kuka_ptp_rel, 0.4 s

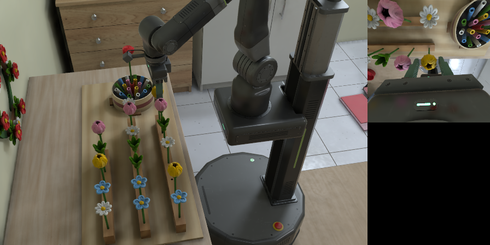R joints -21 15 104 0 61 16, 413 64 183, 0 0 -100, 9 -100 0, 51. Torso joints 436. Base. Camera 505 1095 1030, -12 -71 -69, -98 17 0

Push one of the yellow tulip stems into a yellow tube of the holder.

GRIP(27.5)
